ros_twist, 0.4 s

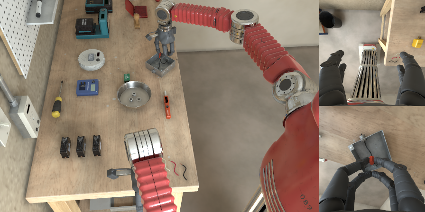R 351 -778 78, 1 0 -100, 39 -92 0, 6, tips 19 -11 145, 18 11 144, -18 5 143, -18 -5 142. L 470 -39 249, 0 0 -100, 0 -100 0, 126, tips 18 74 147, 18 -74 147, -18 -74 147, -18 74 147. Camera 468 302 1055, -6 -62 -78, -100 8 1

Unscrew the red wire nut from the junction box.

right_twist: {linear: {x: 0.002, y: -0.006, z: 0.008}, angular: {x: 0.00, y: -0.01, z: 0.31}}
right_gripper: {position: 0.006}
right_thumb: {thumb_x: 0.002, thumb_y: -0.046, thumb_z: 0.021}
right_index: {index_x: 0.000, index_y: 0.061, index_z: 0.031}
right_middle: {middle_x: 0.000, middle_y: 0.048, middle_z: 0.026}
right_ring: {ring_x: 0.000, ring_y: -0.049, ring_z: 0.026}
left_twist: {linear: {x: 0.000, y: 0.000, z: 0.000}, angular: {x: 0.00, y: 0.00, z: 0.00}}
left_gripper: {position: 0.126}
left_thumb: {thumb_x: 0.000, thumb_y: 0.000, thumb_z: 0.000}
left_index: {index_x: 0.000, index_y: 0.000, index_z: 0.000}
left_middle: {middle_x: 0.000, middle_y: 0.000, middle_z: 0.000}
left_ring: {ring_x: 0.000, ring_y: 0.000, ring_z: 0.000}
